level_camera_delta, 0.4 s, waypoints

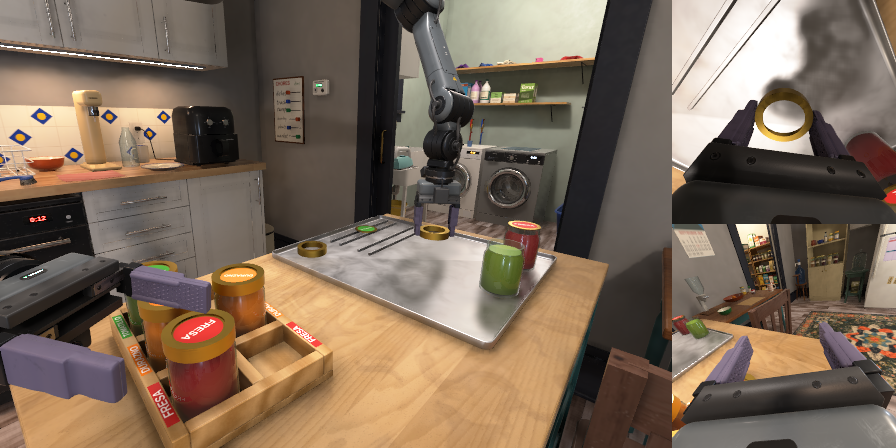R -134 158 229, 98 10 -18, -18 0 -98, 94. L 247 267 814, 0 100 0, 100 0 -8, 72. Base. Camera 330, 0 30 95, 100 -1 0

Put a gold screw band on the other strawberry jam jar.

R500500500 L576444465500422500488 B500500500
